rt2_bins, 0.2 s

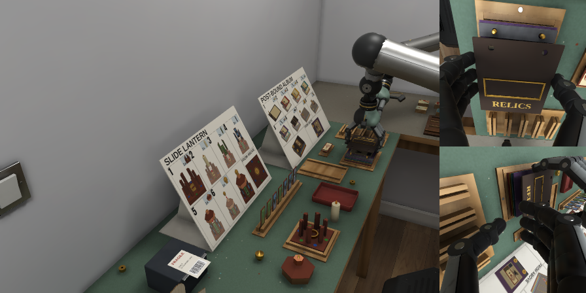R 440 -177 101, 1 71 -71, 1 71 71, 17, tips 0 -18 145, 23 17 146, 0 17 147, -23 17 147. L 439 -43 66, -2 -1 -100, 100 1 -2, 96, tips 0 60 145, 23 -53 147, 0 -53 146, -23 -54 147. Base. Camera 214 1349 785, 47 -75 -47, -86 -51 -5

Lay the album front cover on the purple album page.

0 128 128 128 128 128 128 219 128 128 128 128 128 128 128 128 128 128 128 128 127 137 123 132 127 128 91 128 128 128 128 128 128 128 128 128 128 128 128 128 128 128
